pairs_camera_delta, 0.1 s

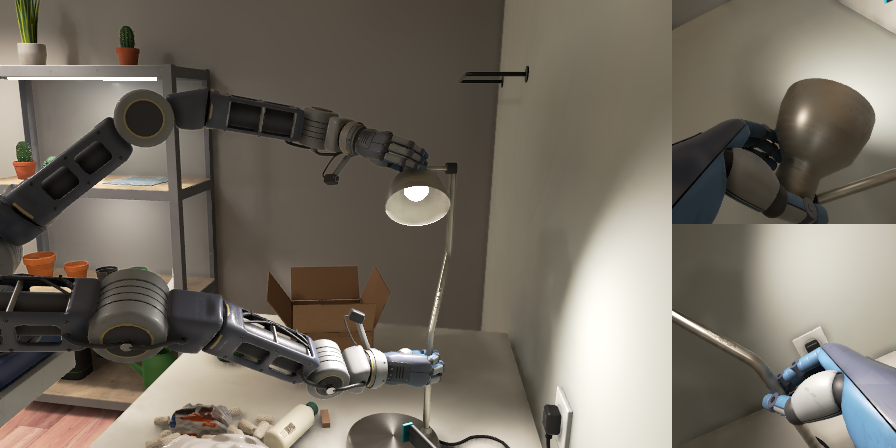R 173 240 1003, 55 0 83, 83 13 -55, 2, tips 13 31 104, 17 44 105, 5 46 105, -11 48 102. L 142 -100 993, 90 42 10, -12 2 99, 68, tips 13 5 104, 17 -85 105, 3 -66 106, -10 -64 102. Camera 635, 1 -98 -22

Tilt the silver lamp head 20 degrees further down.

R: position x=-1 y=-1 z=+0 rotation rx=+0.3 ry=-0.1 rz=+0.1 grip=-2 thumb thumb_x=+5 thumb_y=+34 thumb_z=-19 index index_x=+0 index_y=-18 index_z=-9 middle middle_x=+0 middle_y=-11 middle_z=-5 ring ring_x=+1 ring_y=-7 ring_z=-2 | L: position x=+0 y=+0 z=+1 rotation rx=+0.1 ry=+0.0 rz=+0.0 grip=-32 thumb thumb_x=+1 thumb_y=-30 thumb_z=+0 index index_x=+0 index_y=+18 index_z=+2 middle middle_x=+0 middle_y=+7 middle_z=-2 ring ring_x=+0 ring_y=-5 ring_z=+0
